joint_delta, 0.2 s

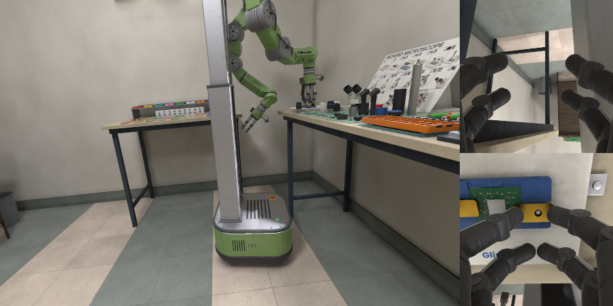R joints -49 7 28 60 142 116 -89, 375 150 879, -1 1 -100, 17 -99 -1, 19, tips 18 -18 146, 18 17 147, -18 8 144, -18 -9 144. L joints -9 -46 27 70 144 115 -126, -11 204 733, -67 7 -74, -10 -99 0, 49, tips 18 33 147, 18 -33 146, -18 -33 146, -18 33 146. Torso joints 839. Base. Camera 42 -1208 943, -12 96 -26, 99 10 -8

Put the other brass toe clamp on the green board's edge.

R500505484494515472515485t500505498i500492497m500501500r500499500 L500500500500500500500501t500500500i500499500m500499500r500499500 B500500500
